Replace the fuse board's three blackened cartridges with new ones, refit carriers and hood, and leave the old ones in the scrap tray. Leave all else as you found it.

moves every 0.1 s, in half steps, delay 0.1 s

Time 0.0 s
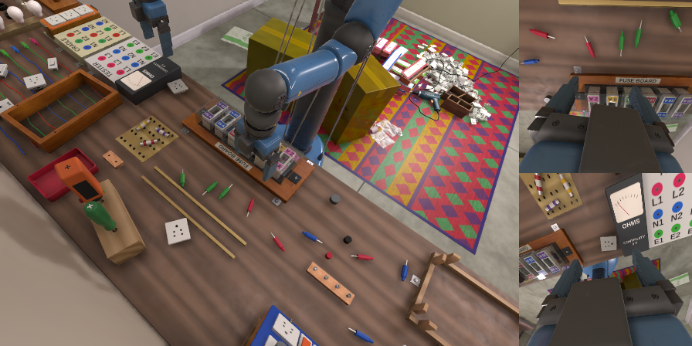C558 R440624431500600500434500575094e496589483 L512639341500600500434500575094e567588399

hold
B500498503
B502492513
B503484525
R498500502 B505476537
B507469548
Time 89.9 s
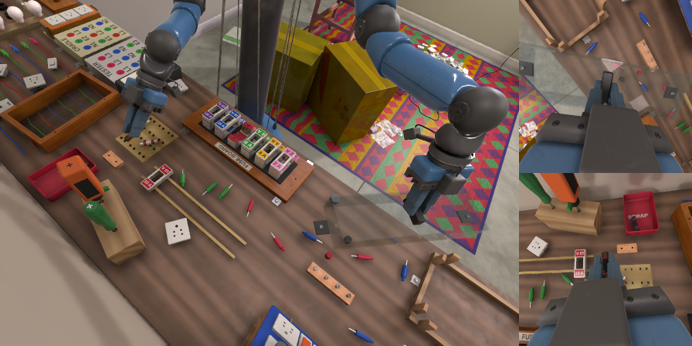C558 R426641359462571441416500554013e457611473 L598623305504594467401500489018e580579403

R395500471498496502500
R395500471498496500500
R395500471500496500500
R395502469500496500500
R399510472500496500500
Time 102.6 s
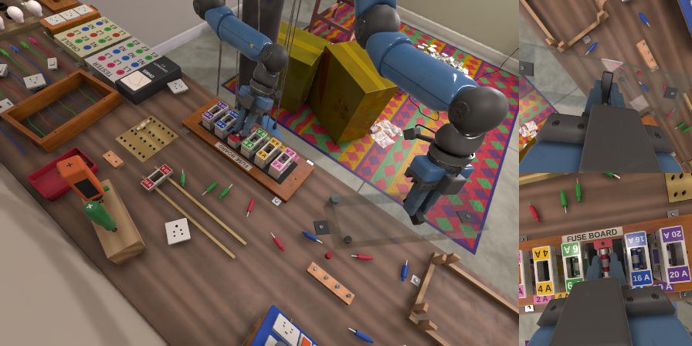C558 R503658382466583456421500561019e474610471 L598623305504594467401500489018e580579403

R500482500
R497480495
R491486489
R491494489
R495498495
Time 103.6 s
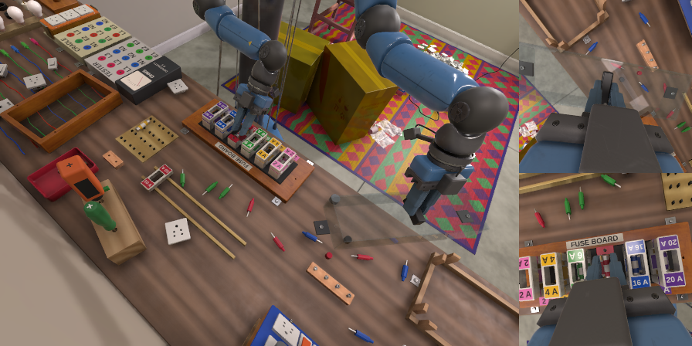C558 R501654379466583455421500561019e474610470 L598623305504594467401500489018e580579403

hold
hold
hold
R500504502
R500512502
R500518502
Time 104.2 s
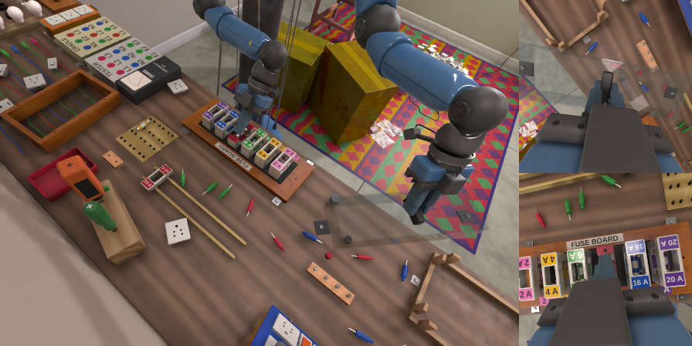C558 R502654379466582455421500561000e474609470 L598623305504594467401500489018e580579403

R498526502
R498528502
hold
hold
hold
R500504502
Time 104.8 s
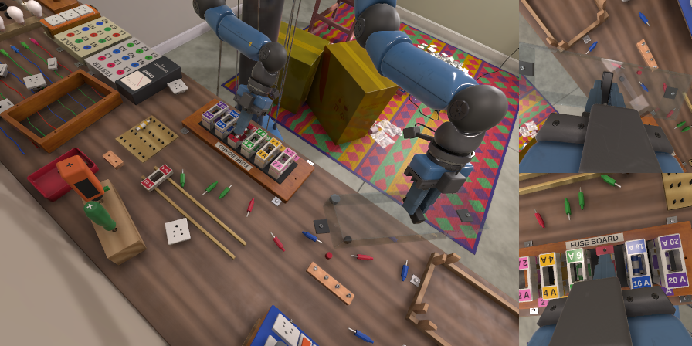C558 R501655379465582454421501561000e474609470 L598623306504594466401500489018e580579403

R500482500
R498448498
R489426492502500498500
R459446476505500497500
R427476456507502495540
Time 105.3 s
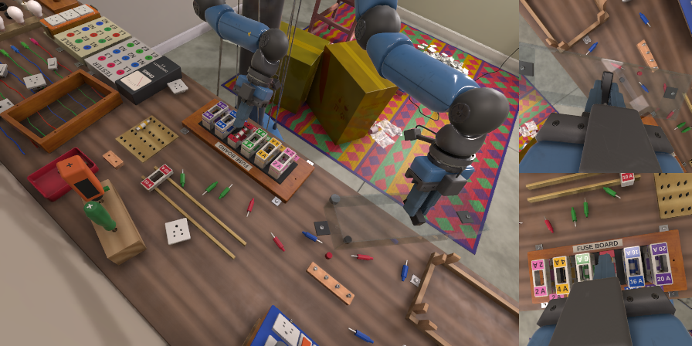C558 R498644377467584456420500561000e474609468 L598623305504594467401500489018e580579402

R411496443509502493540
R408506437509502493540
R410510437509502493540
R411510441509502493540
R411508443509500493538
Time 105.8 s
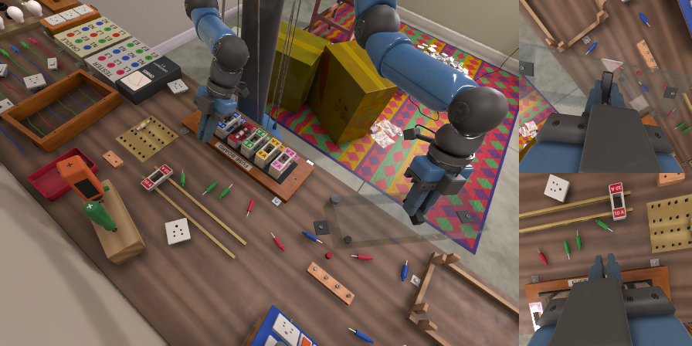C558 R473645360472589465422500562025e468606457 L598623305504594467401500489018e580579403

R411506441507500493500
R411508441507502493500
R415516444509502493500
R430536454507500495500
R450554467505500497500
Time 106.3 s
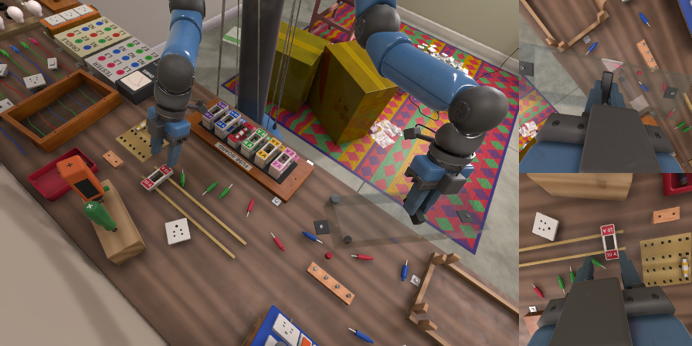C558 R450650345478594472422500563048e460599441 L598623305504594467401500489018e580579403

R474552484
R492538497
R501522504
hold
hold
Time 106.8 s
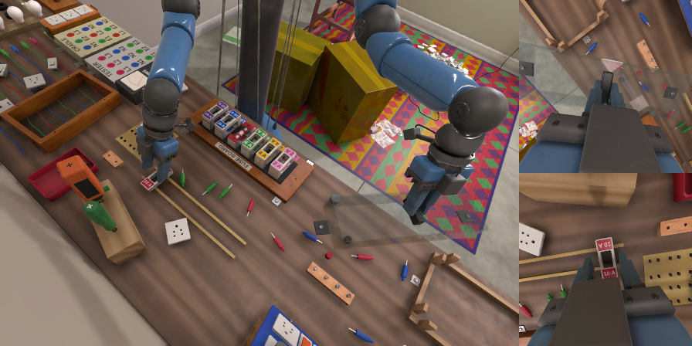C558 R446659343478594473422500563048e459597438 L598623305504594467401500489018e580579403

hold
hold
hold
hold
R498514502
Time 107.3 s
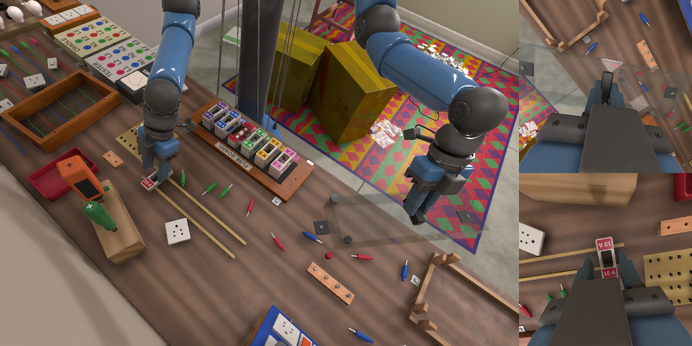C558 R447660343478594473422500563048e459597438 L598623305504594467401500489018e580579403

R496530501
R496532499
R498528500
R500516500
hold
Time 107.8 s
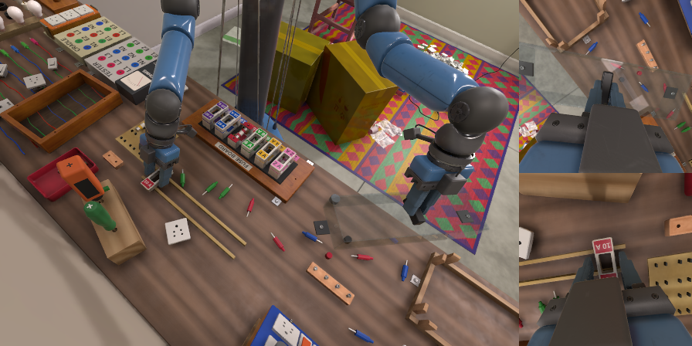C558 R446667342478594473422500563048e459596437 L598623305504594467401500489018e580579403

hold
R499498504500500500460
R500498502500500500460
R500498502500500500460
hold
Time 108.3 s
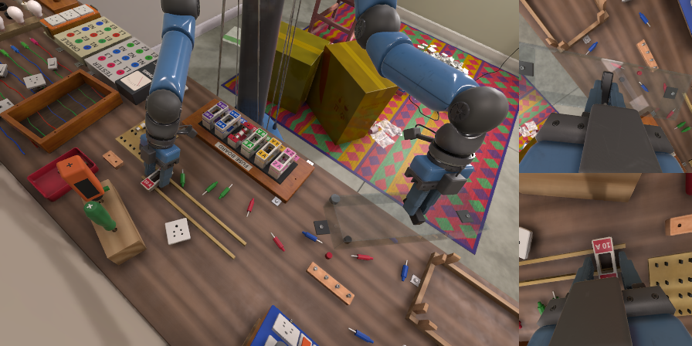C558 R446667342478594473422500563048e459596437 L598623305504594467401500489018e580579403

hold
R500500500500500500463
hold
hold
hold
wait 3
